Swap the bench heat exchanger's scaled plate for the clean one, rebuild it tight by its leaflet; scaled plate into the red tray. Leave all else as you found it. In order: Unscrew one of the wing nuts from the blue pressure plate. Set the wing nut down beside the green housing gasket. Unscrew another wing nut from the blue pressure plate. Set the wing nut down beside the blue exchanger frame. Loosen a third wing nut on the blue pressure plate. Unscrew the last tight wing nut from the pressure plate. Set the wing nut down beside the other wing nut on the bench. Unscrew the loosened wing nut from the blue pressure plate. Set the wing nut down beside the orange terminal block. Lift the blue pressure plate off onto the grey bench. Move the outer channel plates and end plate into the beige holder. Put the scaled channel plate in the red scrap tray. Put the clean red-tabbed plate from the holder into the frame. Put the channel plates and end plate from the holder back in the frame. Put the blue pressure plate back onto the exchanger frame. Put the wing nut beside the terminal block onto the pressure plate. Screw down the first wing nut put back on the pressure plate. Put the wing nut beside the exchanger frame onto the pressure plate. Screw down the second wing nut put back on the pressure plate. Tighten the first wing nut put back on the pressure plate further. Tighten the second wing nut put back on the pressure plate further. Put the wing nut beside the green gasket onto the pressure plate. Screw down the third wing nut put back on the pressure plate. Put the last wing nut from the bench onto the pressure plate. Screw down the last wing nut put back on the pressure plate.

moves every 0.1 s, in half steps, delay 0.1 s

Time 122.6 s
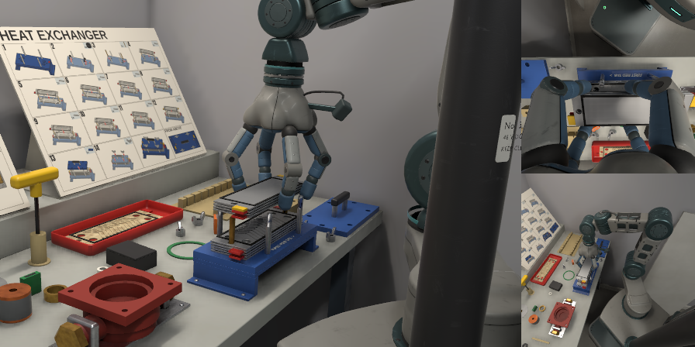C515 R511566472498600497404498472082t500450657i550500657m500551657r449500657e572480440

Ri484501496m498483496r516502497
Ri484501496m498483496r516502497
Ri483501496m498482496r517502497
Ri483501497m498482496r517502497
R500496500i483501497m498482496r517502497
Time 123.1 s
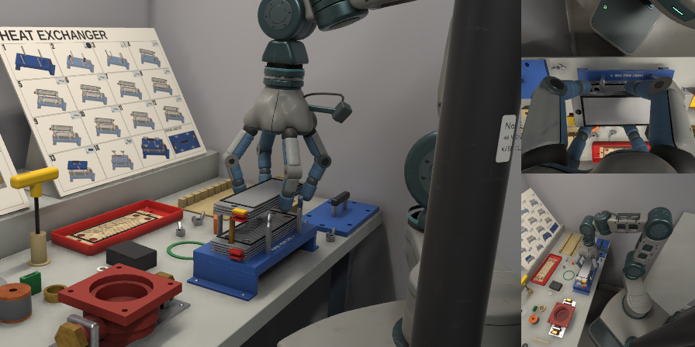C515 R511567472498600498404498472082t500450657i550500657m500551657r449500657e572480440

R500488500i483501497m498482496r517502497
R500488500i483501496m498482496r517502497
Ri483501496m498482496r517502497
Ri483501496m498482496r517502497
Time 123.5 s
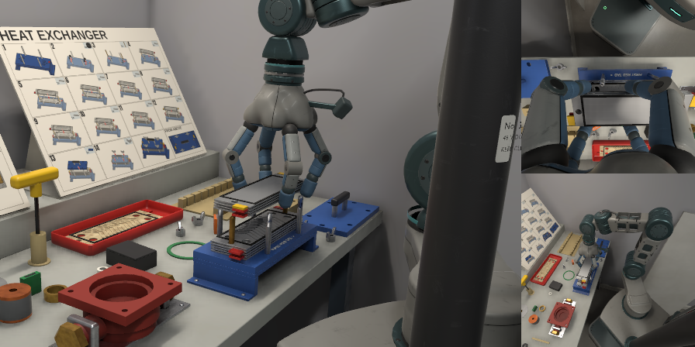C515 R511565472498600497404498473082t500450657i550500657m500551657r449500657e572480440

Ri483501496m498482496r517502497
Ri484501496m498483496r516502497
R499500496i484501496m498483496r517502497
R497504492500498500500i484501496m498483496r517502497
R497508492i483501496m498482496r517502497
R498510497i483501496m498482496r517502497
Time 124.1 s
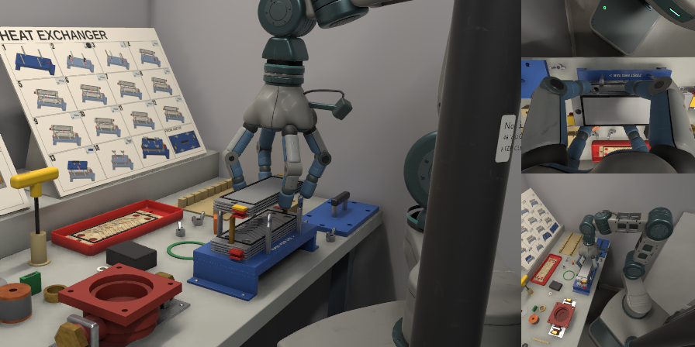C515 R510566471499600497404498472082t500450657i550500657m500551657r449500657e572480440

R500506500i483501497m498482496r517502497
Ri483501497m497482496r517502497
Ri484501497m497482496r517502497
Ri484501496m497482496r517502497
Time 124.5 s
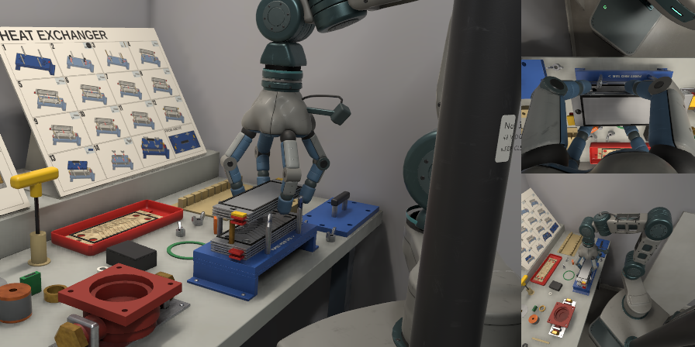C515 R510567471499600498404498472082t500450657i550500657m500551657r449500657e572480440

Ri484501496m497482496r517502497
R500504500i484501496m497483496r517502497
R500510500i484501496m497483496r517502497
R500514500i484501496m497482496r517502497
R500514500i484501497m497482496r517502497
R500522500i484502497m497482496r517502497
